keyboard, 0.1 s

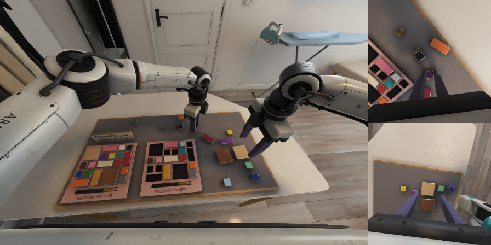R 236 399 231, 0 100 0, 8 0 -100, 69. L 50 473 368, 0 100 0, 47 0 88, 24. Base. Head 0 50. Camera 1303, 0 77 64, 100 0 0

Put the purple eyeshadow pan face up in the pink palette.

L> x6
